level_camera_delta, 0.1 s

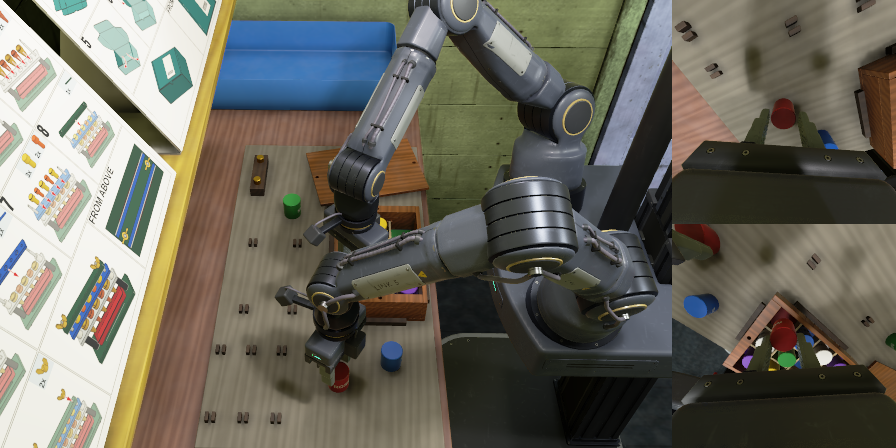R 32 935 764, 0 100 0, -69 0 72, 35. L -1 980 589, 0 100 0, 52 0 86, 41. Base. Camera 1050, 0 73 68, 100 0 0

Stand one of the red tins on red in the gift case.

R500529499500500500466 L500510500500500500500 B500500500
